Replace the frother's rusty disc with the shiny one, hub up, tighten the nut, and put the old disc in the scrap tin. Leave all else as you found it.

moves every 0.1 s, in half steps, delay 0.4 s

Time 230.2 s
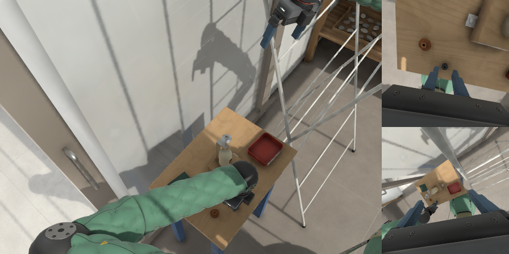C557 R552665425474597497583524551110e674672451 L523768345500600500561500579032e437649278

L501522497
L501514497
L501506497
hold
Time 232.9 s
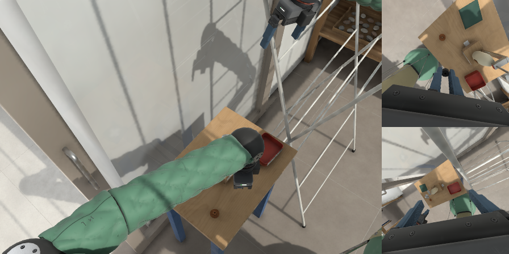C557 R552665425474597497583524551110e674672451 L522722350500600500494500600017e434628269

L483494587503472501500e517506560
L485500565503478501500e515508548
L489510536503488501500
L497516514
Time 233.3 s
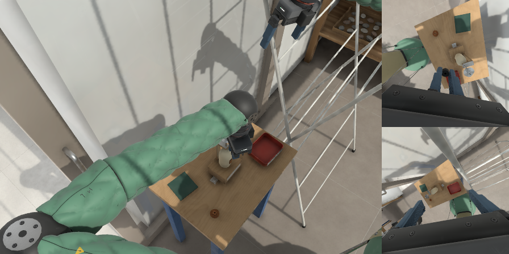C557 R552665426474597497583524551110e673672451 L518712369500600499466501594017e437625281

L498514501
hold
hold
hold
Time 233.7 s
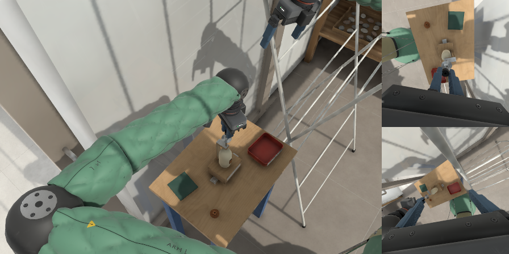C557 R552665426474597497583524551110e674672451 L515714382500600500454500589017e439626287

L501500497
L501502496
L501506496
L499508496
L499508498
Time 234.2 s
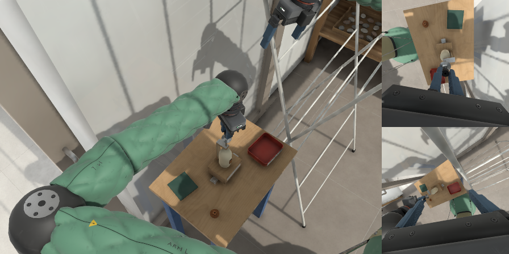C557 R552665425474597497583524551110e674672451 L515715382500600500454500589017e439627287

L501508497
L501506497
hold
L501500497
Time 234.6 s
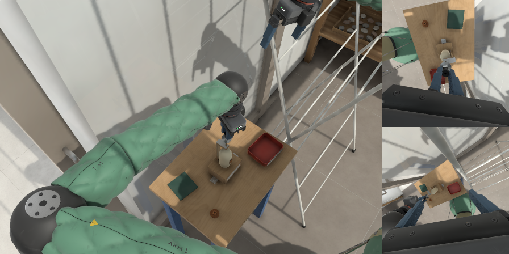C557 R552665425474597497583524551110e674672451 L515717382500600500454500589017e439628287

hold
hold
L501500497500544500500e503502508
L501500497500590500500
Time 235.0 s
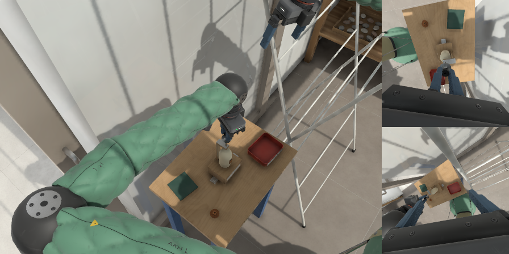C557 R552665425474597497583524551110e674672451 L515718382500600500454500589017e439628287

L501500497499612498500e503496508
L501500497499618498500
L501500497500618500500e503492509
L501500497500618500500
L501500497500616500500e503496509
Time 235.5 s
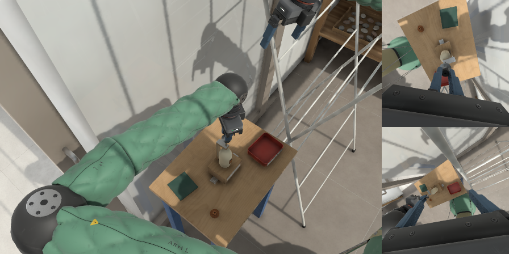C557 R552665425474597497583524551110e674672451 L515718382500600500491500600017e439627288

L501500497500618500500
L501500497500618500500e503498508
L501500497500614500500
L501500497498616501500e504496511
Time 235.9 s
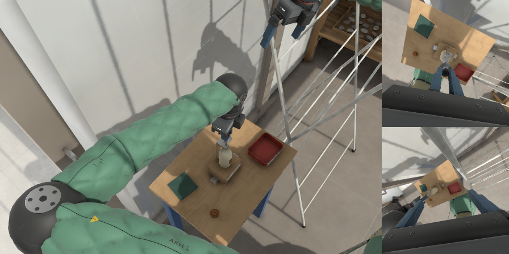C557 R552665425474597497583524551110e674672451 L515718382500600500567500574017e439625288

L501500497498616501500
L501500497500616500500e503492509
L501500497500614500500
L501500497500618500500
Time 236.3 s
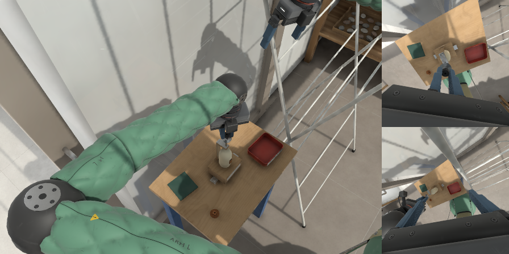C557 R552665425474597497583524551110e674672451 L515718382500600500600500501017e440623289

L501500497499614498500e503502508
L501500497500614500500
L501500497500614500500e503498508
L501500497500614500500
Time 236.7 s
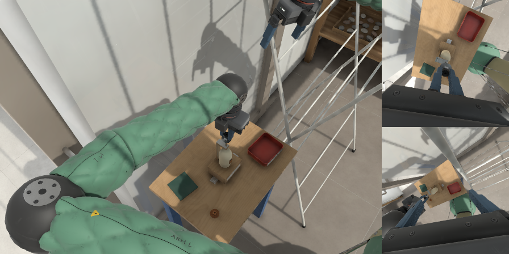C557 R552665425474597497583524551110e674672451 L515718382500600500568500427017e440621289

L501500497500616500500e503500509
L501500497500616500500
L501500497500616500500e503500509
L501500497498616501500
